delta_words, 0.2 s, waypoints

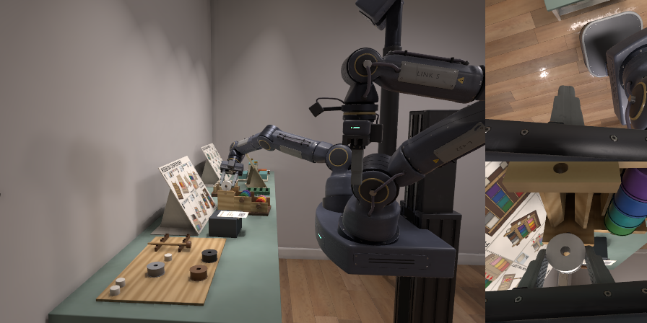R -75 307 1530, -22 70 -68, 97 13 -18, 48. L 236 122 659, 0 100 0, 43 0 90, 0. Base. Camera 444, 0 13 99, 100 0 0

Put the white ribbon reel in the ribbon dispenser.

R left 1 down 31 near 1 cw 1 close 10 L right 0 tipaway 0 open 1 B500500500
